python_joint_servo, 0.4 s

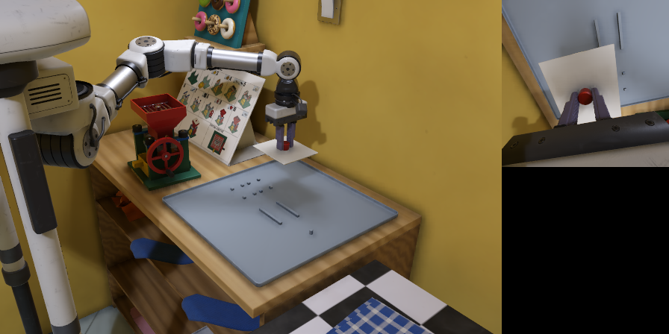R joints -35 104 96 85 76 86 49, 810 -72 152, 1 1 -100, -99 13 -1, 24. Torso joints 628. Base. Camera -77 -887 693, 61 65 -46, 73 -68 1
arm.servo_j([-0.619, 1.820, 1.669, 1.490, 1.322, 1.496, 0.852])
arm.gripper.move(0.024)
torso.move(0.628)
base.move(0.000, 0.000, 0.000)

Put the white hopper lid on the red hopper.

arm.servo_j([-0.839, 1.913, 1.547, 1.619, 1.229, 1.576, 0.934])
arm.gripper.move(0.000)
